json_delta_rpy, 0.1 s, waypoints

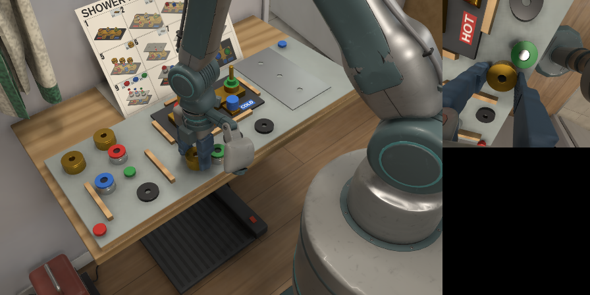R 403 155 46, -1 0 -100, -98 -17 1, 51. Camera -152 469 773, 57 -38 -73, -58 -81 -4

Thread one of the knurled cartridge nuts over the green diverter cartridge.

{"arm": {"position": {"x": 3.9, "y": -6.9, "z": 36.2}, "rotation": {"roll": 0.0, "pitch": -0.3, "yaw": 0.4}, "grip": 0.45}}
